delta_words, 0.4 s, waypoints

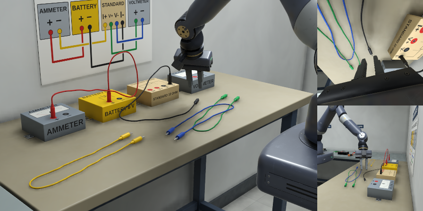R 121 395 1348, 14 91 40, -94 0 33, 22. Camera 472, 0 33 94, 100 -1 0

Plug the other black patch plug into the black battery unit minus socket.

R right 6 down 46 away 22 ccw 1 open 4
